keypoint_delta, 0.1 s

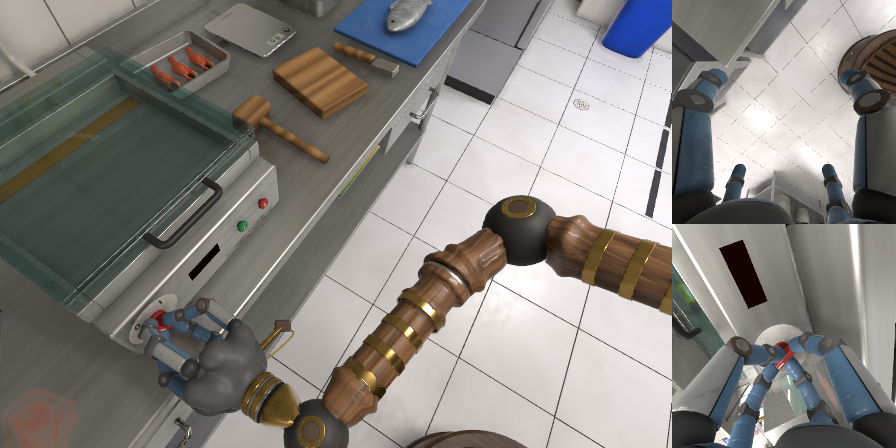R -216 598 157, -83 21 52, -40 42 -81, 5, tips 0 -12 172, 25 -2 179, 1 13 173, -24 1 178. L -319 395 -470, 0 100 0, 53 0 85, 195, tips 0 110 179, 110 0 179, 0 -110 179, -110 0 179. Camera 1555, 7 86 51, 100 -8 0

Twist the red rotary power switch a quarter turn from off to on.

R503500500499510496498490503t500506496i470504481m499485490r529498483 L501500500499500501499499501
